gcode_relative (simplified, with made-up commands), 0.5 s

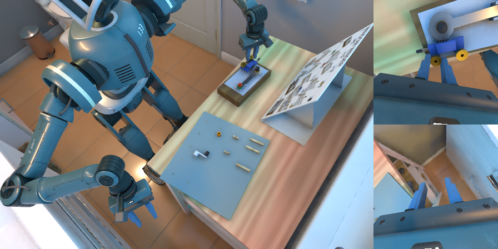R 434 -380 159, 41 -19 -89, -49 -87 -4, 41. L 370 414 83, 0 0 -100, -62 -79 0, 23. Base. Camera 676 -365 894, -37 36 -86, 82 57 -12

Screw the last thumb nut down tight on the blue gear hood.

T2 G91 G1 X0.0 Y-0.1 Z0.0 A0.2 B0.4 C-34.7 S0.0
